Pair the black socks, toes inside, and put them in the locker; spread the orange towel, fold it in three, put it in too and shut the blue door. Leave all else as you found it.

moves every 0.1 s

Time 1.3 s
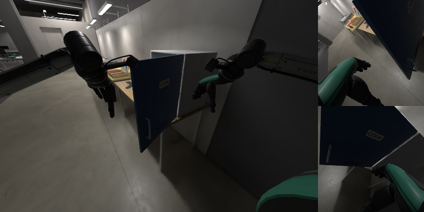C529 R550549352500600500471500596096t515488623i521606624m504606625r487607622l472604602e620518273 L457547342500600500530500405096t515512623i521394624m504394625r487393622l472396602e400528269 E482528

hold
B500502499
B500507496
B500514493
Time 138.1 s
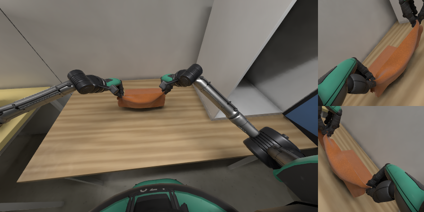C548 R512594362493599513452485586000t514541624i521551626m504542623r487547622l472548610e587579283 L452595356504599514468515407000t515456624i518443627m502451626r488453622l472451609e384548264 E494546

R503536465493495497500 L503535465493505502500
R503534466495495497500 L503534465494505501500
R504533466496494497500 L504533466495506501500
R504532467497494498500 L503532466496506502500e494500486
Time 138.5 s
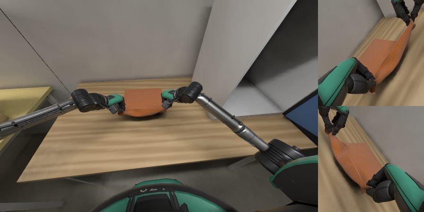C548 R513607349496600507446492584000t514541624i521551626m504542623r487547622l472548610e593582274 L453607343503600507462508408000t515456624i518443627m502451626r488453622l472451609e382550258 E494546

R504532467497495498500 L503532466497506502500
R504532467497495498500 L503532466497505501500
R504532467497495498500 L503532467496505501500
R503529468497495498500 L502528468496505501500
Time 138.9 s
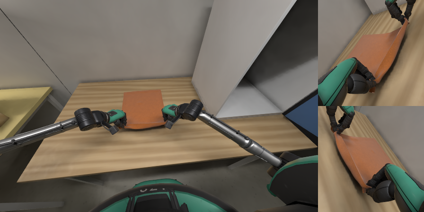C548 R514621335498600503440497580000t514541624i521551626m504542623r487547622l472548610e598583265 L454621329501600502455503411000t515456624i518443627m502451626r488453622l472451609e380552253 E494546

R504525470497495498500 L502524469497505501500
R504520471498495499500 L501521470498504501500
R505517472499496500500 L502517471499504500500
R505513473500497500500 L501513472500503500500
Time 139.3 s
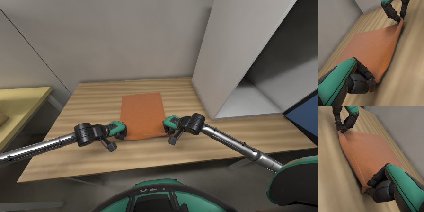C548 R516630321500600500434500575000t514541624i521551626m504542623r487547622l472548610e603582257 L454631315500600500449500414000t515456624i518443627m502451626r488453622l472451609e378552247 E494546

R504511475500498500500 L501511474500503500500
R503507484500498500500 L500507484
hold
hold
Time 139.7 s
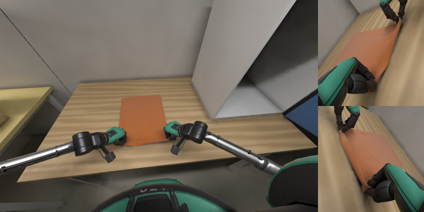C548 R517633316500600501433500574000t514541624i521551626m504542623r487547622l472548610e606581253 L454633310500600500447500415000t515456624i518443627m502451626r488453622l472451609e377552244 E494546

hold
hold
Rt504526488i498483492l500501500 L499500500l500499500
R500499500t502513494i499494497m500505501r499508501l498508501 Lt502486493i503511495m502499498r499492501l498492502
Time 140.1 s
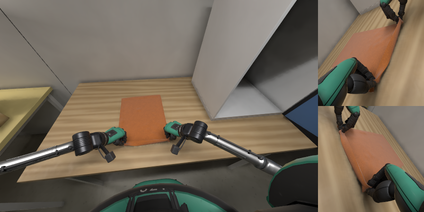C548 R517633316500600500433500574000t514542624i521552626m504543623r487547622l472549610e606581253 L454633310500600500447500415000t516456624i518443627m502451626r488453622l472451609e377552244 E494546

R500499500t501490500i500514501m499523504r498524502l497521502 L499499500t500512500i503489500m501480502r499478502l498478502
R500498499t501473502i500528500m500537503r499532501l500533500 L499499499t499528501i502478499m501471501r499469501l500469501
R503499495t501469503m500536502r501527500 L499499495t498531501m501469500r500473499l501476499
R506499490t500474501i499518498m502519499r502514498 L497499489t499527500i500482498m501482498r501485498
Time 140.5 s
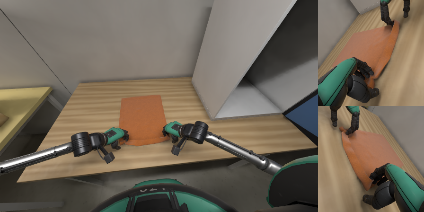C548 R518632314500600500432500574046t515517625i521578626m503579626r486580623l471581610e606580253 L454633308500600500447500415044t515481625i521423626m503421626r486421623l471421611e377551243 E494546

R507500487t500489499i500508499m501508499r501506498l502506498 L496499486t500512499i500492499m501492499r501493498l502492498
R507499488l501503499 L495499486i500497499
R509496490 L493496488
R511491493 L491491491l500499500
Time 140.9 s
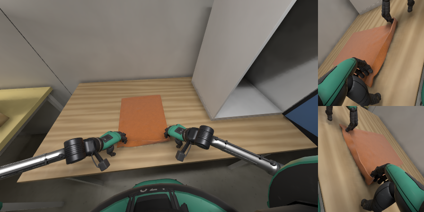C548 R521631310500600500432500574057t515511624i521583626m504583625r487583621l472585609e610577250 L451631303500600500447500415057t515489624i521418625m504417625r487417621l473415609e375548239 E494546

R516483498 L485482496
R521475505 L479475501m500501500
R527469512 L470469507
R530469516 L467469510
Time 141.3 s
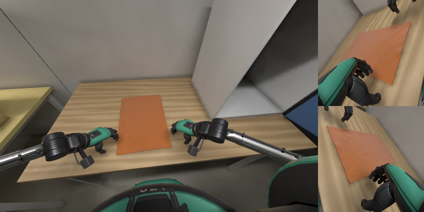C548 R529622312500600501433499574057t515511624i521583626m504583625r487583621l472585609e618566250 L443623304500600500447500415056t515489624i521418625m504418625r487417621l472415609e373538232 E494546

R521479512 L477479509
R508491505 L491492504
hold
hold
hold
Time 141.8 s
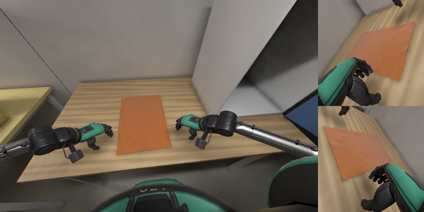C548 R534617315500600500433500574057t515511624i521583626m504583625r487583621l472585609e622558251 L437617306500600500447500415056t515489624i521418625m504418625r487417621l472415609e372534229 E494546

hold
R482503494502498502500t500503500i500499500m500499500r500498500l500499500 L514505494504499498500t500497500i500501500m500501500r500501500l500502500
R465507487504495504500t500508500i500497500m500498500 L527510487507497496500t500492500i500504500m500502500
R458512482505495505500t500503500i500499500m500499500l500499500 L533513481506498496500t500498500i500501500m500501500
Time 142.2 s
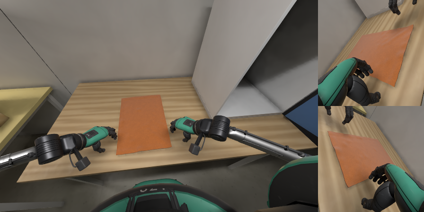C548 R525619312496600504429495571051t515515624i521581626m504582625r487581621l472584609e619565251 L444620303503600506449507414050t515485624i521420625m504419625r487418621l472417609e372535230 E494546

R464515481504496504500t500499500i500499500m500499500 L528513480504499498500
R478511487t500497500 L518509486
R492504495501499501500
hold
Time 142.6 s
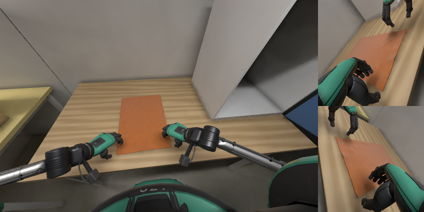C548 R517623308493600506428491569053t515513624i521581626m504581625r487581621l472584609e613574249 L450623298504600508449509414052t515486624i521419625m504419625r487418621l472417609e373539231 E494546

Lt500501500
R500502500 L500502501
R498511501 L501511502
R496521502 L503520502
